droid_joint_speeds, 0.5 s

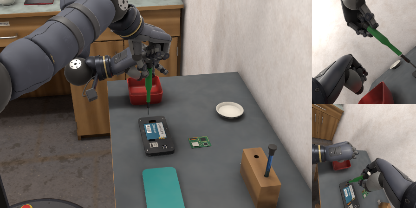R joints 35 38 -64 117 35 -58 14, 435 -45 1034, 9 0 -100, 59 81 5, 2, tips 16 34 124, 19 59 125, 6 45 63, -10 43 56, -22 42 50. L joints 19 18 -87 81 -76 -91 107, 460 76 963, 84 25 -49, -51 3 -86, 0, tips 21 -44 80, 18 -48 125, 6 -43 74, -10 -40 67, -22 -39 60. Torso joints 921. Base. Camera 509 -868 1489, -6 83 -56, 100 7 -1

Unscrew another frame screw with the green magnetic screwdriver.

[-0.27, -0.58, 0.18, -0.11, -1.11, -0.96, 1.18, 1.00, 0.000, 0.000, 0.000, 0.000, 0.000, 0.000, 0.000, 0.000, 0.000, 0.000, 0.000, 0.000, 0.000, 0.000, 0.000, 0.00, 0.00, 0.00, 0.00, 0.00, 0.00, 0.00, 1.00, 0.000, 0.000, 0.000, 0.000, 0.000, 0.000, 0.000, 0.000, 0.000, 0.000, 0.000, 0.000, 0.000, 0.000, 0.000, 0.000, 0.000, 0.000, 0.000]
